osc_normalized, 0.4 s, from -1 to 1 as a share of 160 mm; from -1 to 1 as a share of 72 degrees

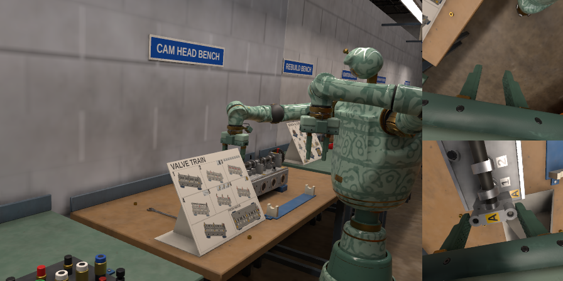R 589 -87 194, 0 0 -100, -71 70 0, 73. L 433 363 316, 0 0 -100, -97 26 0, 36. Base. Camera 943 1445 534, -16 -97 -16, -99 15 6

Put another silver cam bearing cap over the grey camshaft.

[-0.002, -0.003, -0.098, 0.000, 0.000, 0.000, -0.15, 0.000, 0.000, 0.000, 0.000, 0.000, 0.000, 0.35, 0.000, 0.000, 0.000]
